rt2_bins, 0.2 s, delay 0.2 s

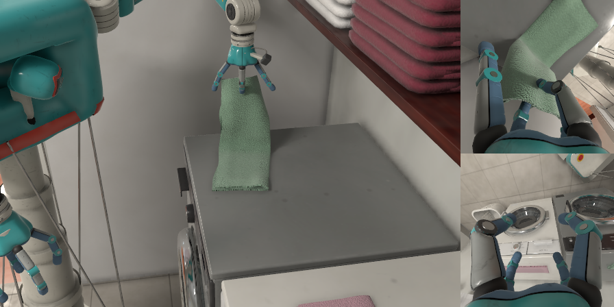R 395 -249 988, 25 11 -96, 16 98 15, 87, tips 0 -50 123, 50 0 123, 0 50 123, -50 0 123. L 330 494 1054, 0 1 -100, 54 -84 0, 2, tips 0 7 124, 83 0 119, 0 -9 127, -75 0 122. Camera 1036 -570 1619, -49 70 -52, 82 58 0

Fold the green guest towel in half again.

0 128 128 128 128 128 128 80 128 128 128 128 128 128 128 128 128 128 128 128 131 125 124 130 130 130 255 128 128 128 128 128 128 128 128 128 128 128 128
